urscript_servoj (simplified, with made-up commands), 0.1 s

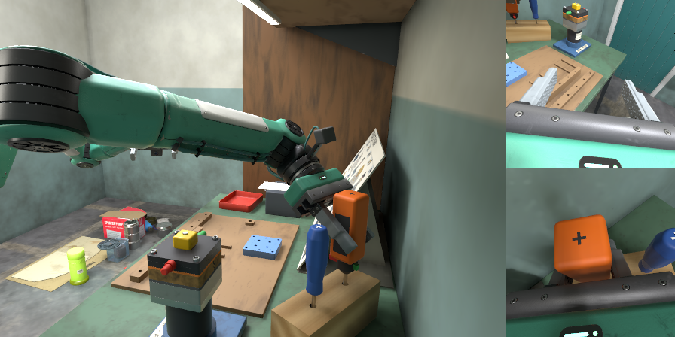R joints 92 -5 -113 43 -124 80 -80, 858 -63 156, 58 -54 -61, -68 -73 0, 42. L joints -16 56 20 131 121 -60 -54, 412 265 212, 27 -92 -27, -96 -29 0, 90. Torso joints 641. Base. Camera 736 -549 387, -8 97 -24, 100 8 1
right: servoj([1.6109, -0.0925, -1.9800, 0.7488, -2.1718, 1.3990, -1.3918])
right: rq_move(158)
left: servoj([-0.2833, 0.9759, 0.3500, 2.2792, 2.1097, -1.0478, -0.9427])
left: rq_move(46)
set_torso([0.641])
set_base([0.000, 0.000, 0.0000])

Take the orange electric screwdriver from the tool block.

right: servoj([1.6176, -0.0912, -1.9778, 0.7531, -2.1682, 1.4043, -1.3954])
right: rq_move(181)
